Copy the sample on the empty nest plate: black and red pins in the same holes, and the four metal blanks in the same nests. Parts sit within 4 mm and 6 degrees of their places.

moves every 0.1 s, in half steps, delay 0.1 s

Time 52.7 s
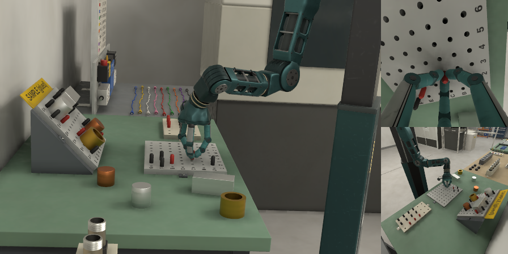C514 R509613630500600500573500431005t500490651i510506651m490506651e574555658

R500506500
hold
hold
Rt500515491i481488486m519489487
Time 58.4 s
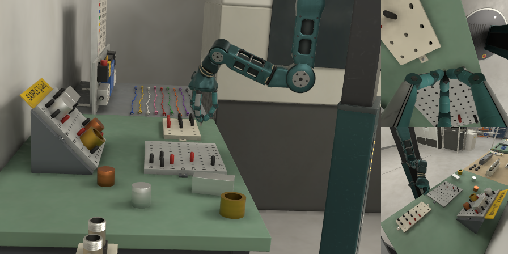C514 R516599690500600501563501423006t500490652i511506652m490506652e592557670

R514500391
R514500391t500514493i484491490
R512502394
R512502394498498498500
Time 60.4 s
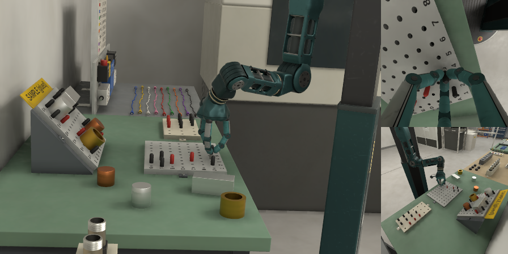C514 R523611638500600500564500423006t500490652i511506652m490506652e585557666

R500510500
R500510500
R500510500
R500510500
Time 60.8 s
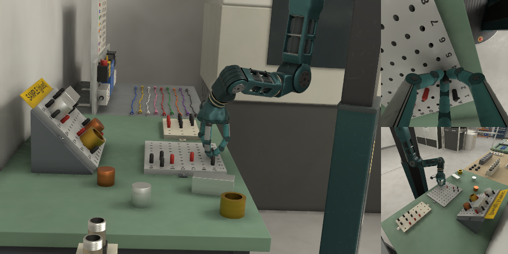C514 R523613638500600500564500423006t500490652i511506652m490506652e585557666

hold
hold
Rt500511494i487493492m514492492
Rt500504498i495497497m505497497
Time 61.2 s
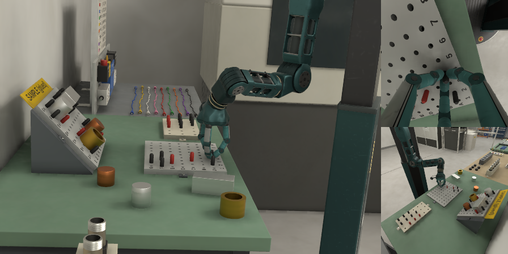C514 R523615638500600500564500423006t500490652i511507652m490506652e585557666

R500498500t500499500i501500500m499500500
Rt500499500
R500494500t500499500i501501500m499501500
R500484500t500498500i502501500m498501500
R498464502t500494500i504502500m496502500
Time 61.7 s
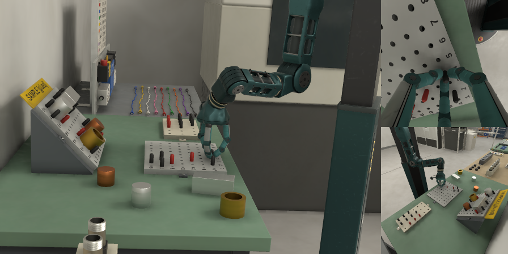C514 R523613638500600500564500423011t500488653i513508652m488507652e585557667

R496448513500504500500t500493500i506503500m495503500
R483454542500516500500t500494500i504502500
R471472574500528500500i501501500m497502500
R463488591500532500500
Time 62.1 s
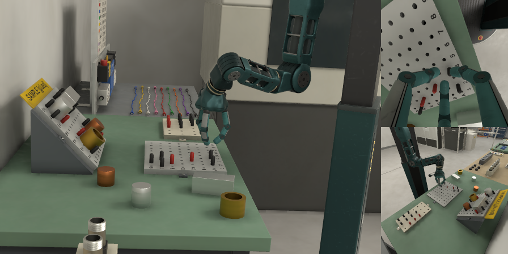C514 R520604645500600500557500418023t500480653i518510652m484509652e585557667

R464498595502534500500
R464500595502534500500
R462500596502534500500
R462500596502534502500
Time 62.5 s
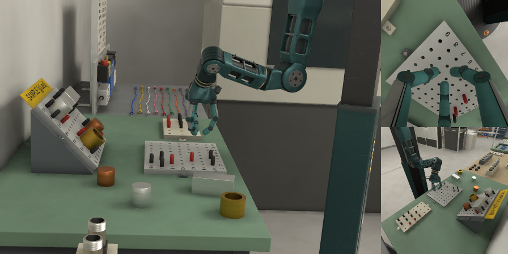C514 R512603666500600499535499406024t500479653i518510652m482510652e582557667

R462502596502534502500
R462502596502534500500
R462500596502534500500
R462500596502534502500
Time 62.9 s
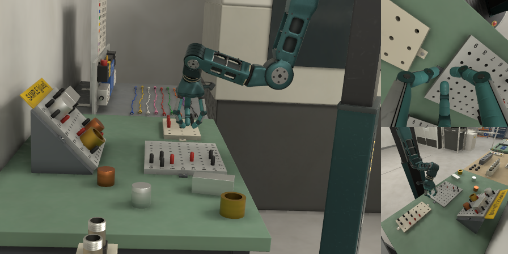C514 R504603687500600499509499400024t500479653i518510652m482510652e572556669

R462500596502534502500
R462500596502534500500
R462500596502534500500
R462500596502534500500
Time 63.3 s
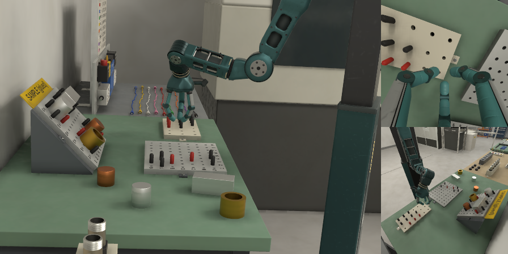C514 R496603708500600500483500401024t500479653i518510652m482510652e559552676

R463506591502532500500
R473526570502526500500
R482544545502518502500
R493546521
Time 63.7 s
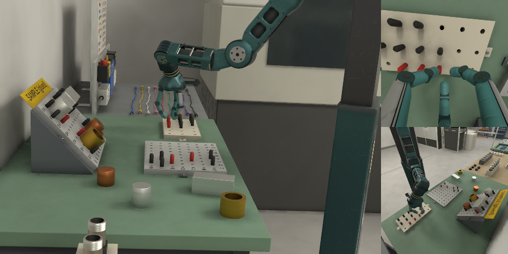C514 R489608725501600500462500407024t500479653i518510652m482510652e545543686

R499536504
R502520498500500500500
hold
hold
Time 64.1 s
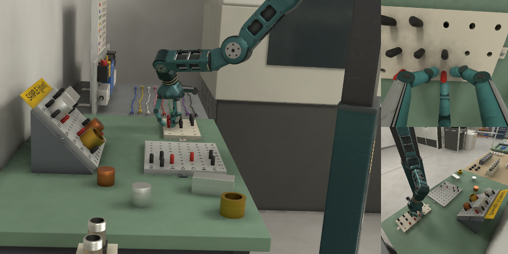C514 R489614727500600500460500408024t500479653i518510652m482510652e541540688

hold
Rt500505500i497498501m504498500
hold
Rt500505500i496498500m504498500
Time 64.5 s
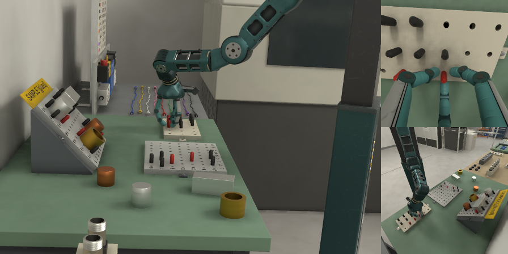C514 R489614727500600500460500408020t500482653i516510653m484509652e541540688

Rt500505500i495497500m504497500
Rt500505500i495497500m504498500
Ri495497500m504497500
Rt500507496i491495494m509495494
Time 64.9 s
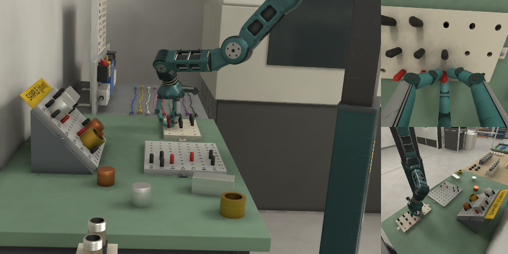C514 R488614727500600500460500408010t500487653i511506653m488507653e541540688

Rt500512493i486492490m515491490
R500494500i488493491
R498482500
R500466498t500512493i487493492m516491490
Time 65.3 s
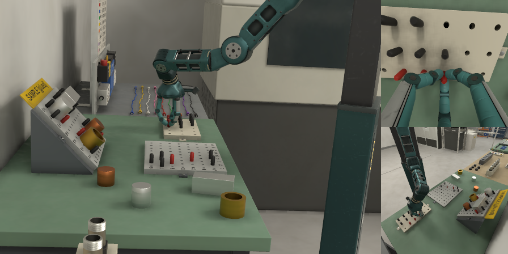C514 R488613727500600500460500408006t500489652i509505651m489506652e541541688

R499448496t500513493i486492491m517490489
R499444478500494500500
R499452444500484500500t500516491i483490488m520488486
R499470415500478500500t500518489i480489486m523486483
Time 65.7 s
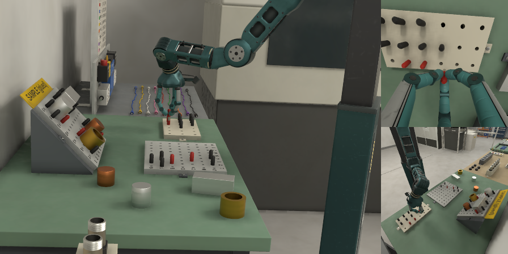C514 R488602723500600500463500407006t500489652i509505651m489506652e544542686

R495486402500474500500t500520488i478487484m525485481
R495498398500474498500t500520487i478487483
R495502398500474498500t500518489i481489486m523486483
R497502400498474500500t500519488i479488484m525485481
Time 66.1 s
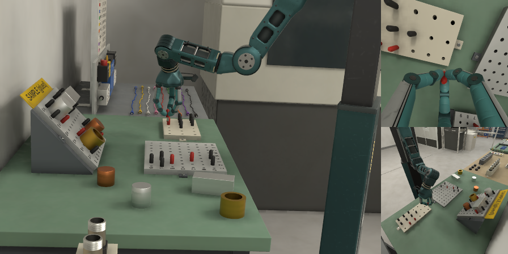C514 R487600702500600501482501402005t500489651i508505651m489506651e549547676

R497500400498472500500t500521487i477487483m527484479
R497500400498472500500t500519488i480488485m524485481
R497500398498474500500t500515492i485491490m519488487
R497500398500474500500t500517490i482490488m522487484
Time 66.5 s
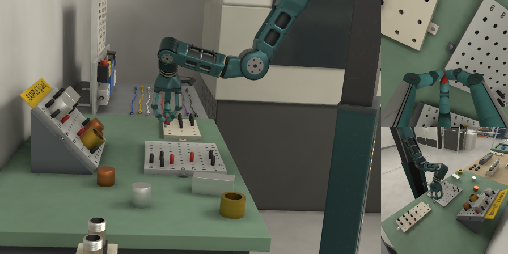C514 R487600679500600501503501400005t500489651i508505651m489506651e552549668

R495500400500474500500t500515492i485491490m520488487
R495500400498474500500t500515491m519488486
R495502400498474500500m519488486
R496512410498476500500
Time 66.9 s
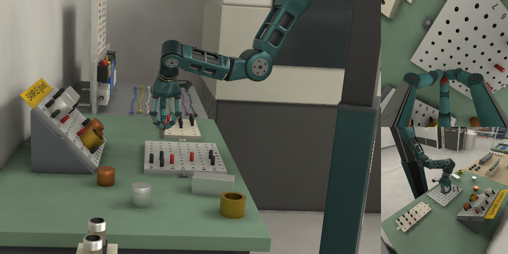C514 R486600657500600501523501403006t500489652i509505651m489506651e553549660

R497530428498480500500
R498542454498488500500t500518489i482490487m523486483
R499540480t500517490i483490488m522486484
R499526496500498500500t500520488i480489486m524485482
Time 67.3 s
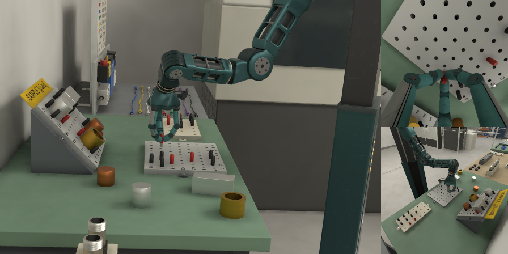C514 R485607643500600501534501406005t500489651i509505651m489506651e552547653

R500512502t500518489i481489487m523486483
Rt500516491i484491490m520487486
Rm520487486
Rm520487486
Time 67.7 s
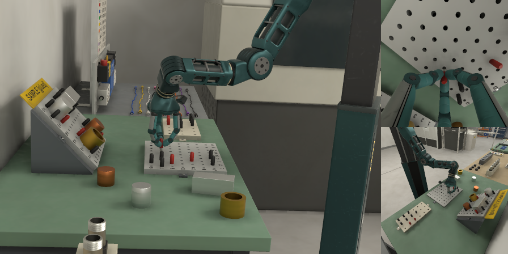C514 R485609643500600501535501406005t500489651i509505651m489506651e552547653

R500502502
R500506502
R500510502
R500510502i485491490m520487486
R498508500m520487486
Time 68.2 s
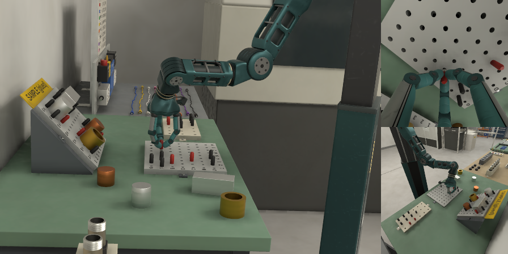C514 R485610644500600501535501406006t500489651i509505651m489506651e552547653

R500508500m520487486
R500508500m520487486
R500510500m520487486
R500510500m520487486
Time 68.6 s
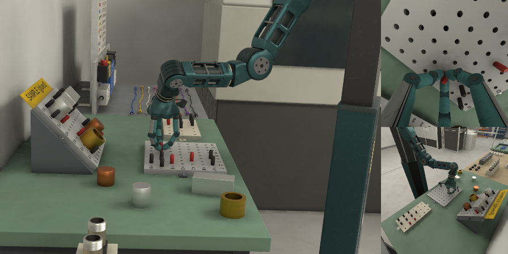C514 R485612644500600501535501406006t500489651i509505651m489506651e552547653

R500510500m520487486
R500506500m520487486
Rm520487486
Rm520487486
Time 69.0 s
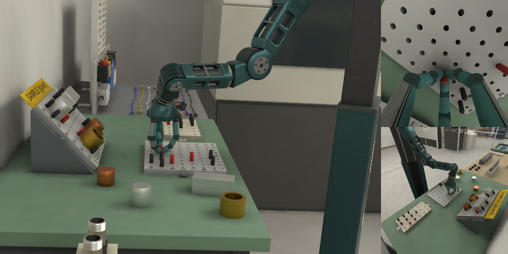C514 R485614644500600501535501406006t500489651i509505651m489506651e551547653

Rm520487486
Ri485492491m520487486
Rt500508496i492496496m511493494
Rt500499500i499500500m501500500
R500498500i501500500m499500500
R500498500t500499500i501501500m499501500
R500496500t500499499i502501499m499501499
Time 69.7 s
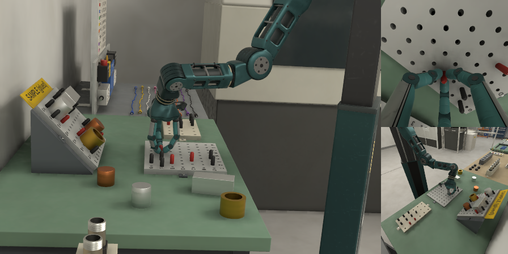C514 R485614644500600501535501406009t500487652i510506652m487507652e551547653

R500490500t500498499i502501499m498501499
R500474502t500494500i505503500m495503500
R501454506i506503501m496502501
R506450529500498500500t500496501
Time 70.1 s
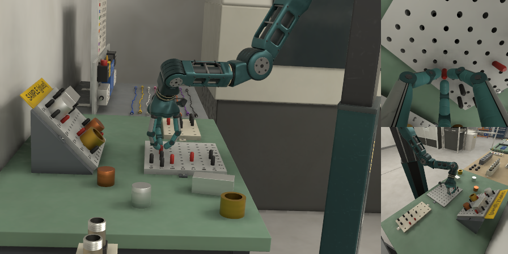C514 R485610644500600501535501406018t500482652i514508651m484509652e552547653

R511466567500496500500i503502501
R516484595500494498500
R517494603500494498500
R517498603500494500500
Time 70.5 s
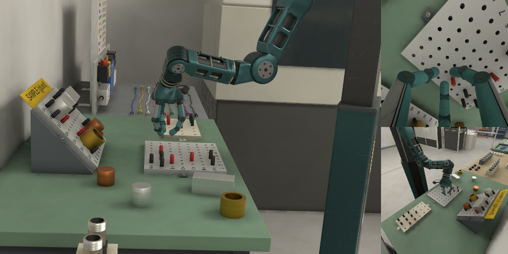C514 R488603659500600500538500408023t500480652i517510652m483510652e557550660

R517500601500494500500
R519502600502494500500
R519502600502494500500
R517500603500494502500
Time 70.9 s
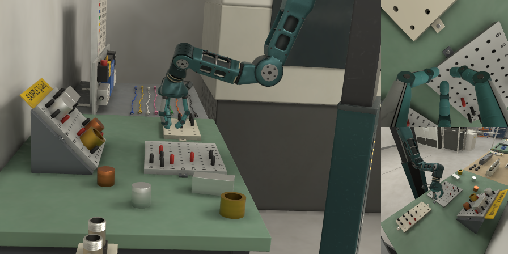C514 R492603682500600500543500410023t500480652i517510652m483510652e564554668

R517500603500492502500
R517500601502492500500
R517500601502494500500
R517500601502494500500
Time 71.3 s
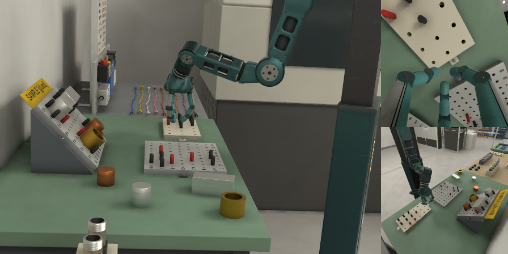C514 R496603704500600500548500412023t500480652i517510652m483510652e568555674

R517502601502494500500
R513514587500496502500
R510536563500496502500
R507548537
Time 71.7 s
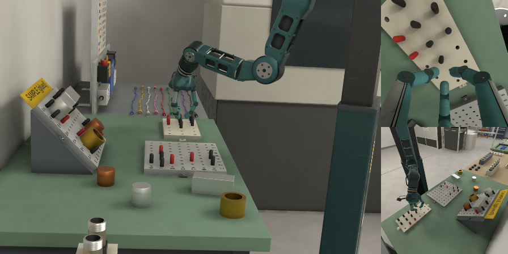C514 R499606725500600499551500414023t500480652i517510652m483510652e567554680

R504544512
R500530500
hold
hold
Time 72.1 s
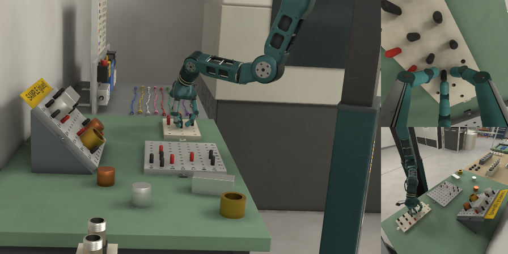C514 R500614728500600500552500414023t500480652i517510652m483510652e567554682

hold
hold
Rt500505500i497498500m504498500
hold
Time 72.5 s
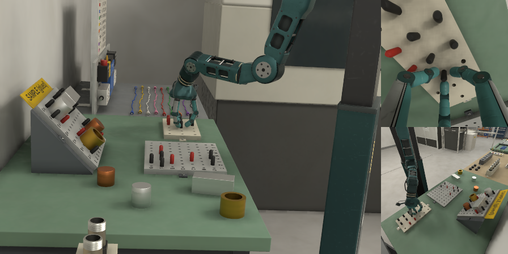C514 R499614728500600500552500414023t500480652i517510652m483510652e567554681

Rt500505500i496498500m504498500
Rt500505500i496498500m504497500
Rt500505500i496498500m504498500
Ri496498500m504498500
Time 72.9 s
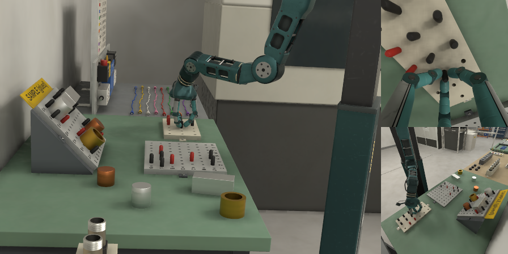C514 R499614728500600500552500414011t500487652i513508652m488507653e567554682

Rt500501499i499499499m501499499
Rt500510494i487493492m513493492
Rt500519489i478487484m522487484
Rt500520488i476486482m524486482
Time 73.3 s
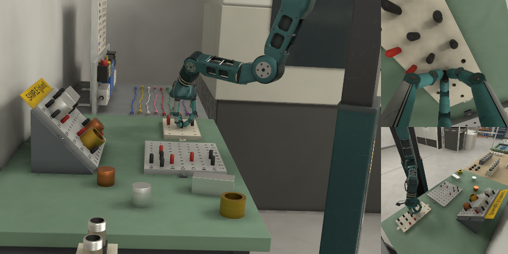C514 R499614728500600500552500414007t500489652i511507652m490506652e567554682

R500494500i476486482m524486482
R500482500
R500464498t500519488
R499444496
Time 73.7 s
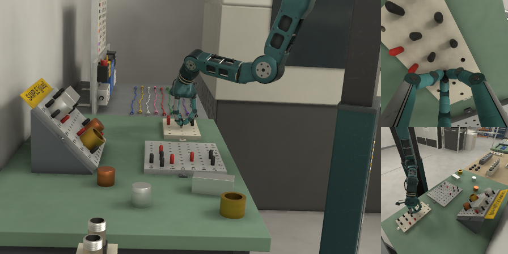C514 R499611728500600500552500414005t500490651i511506651m491505651e567554681

R492442473
R482454436t500520488i475485482m525486481
R474474409
R471490399i475485481
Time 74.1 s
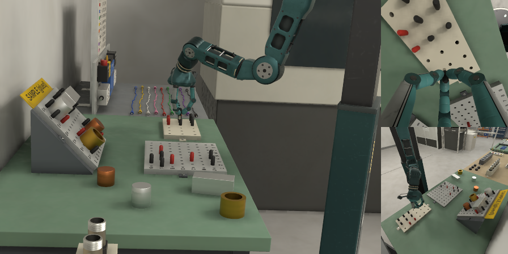C514 R497600718499600500552501414005t500490651i511506651m491505651e567554679

R470498395500498498500
R468500395
R468500395
R470500395
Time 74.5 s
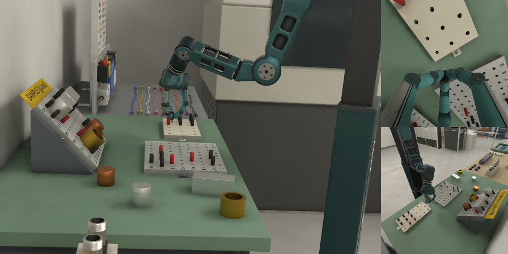C514 R490600695500600501552501415005t500490651i511506651m491505651e565554673

R470500395
R470500395
R468500395
R469500397498498500500
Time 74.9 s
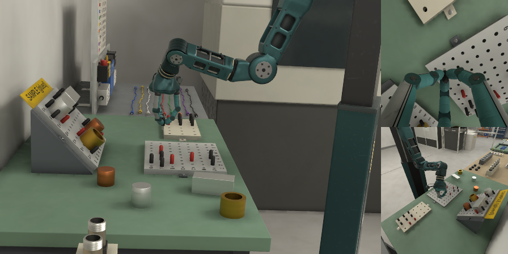C514 R483600671500600501552501415005t500490651i511506651m491505651e558552666

R474510405
R477528418
R485538445
R493540477
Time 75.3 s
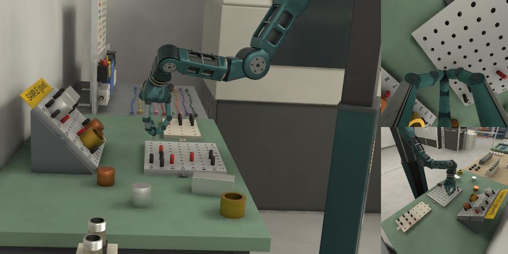C514 R478604652500600501553500415005t500490651i511506651m491505651e551547658

R499530494
R500514502
hold
hold
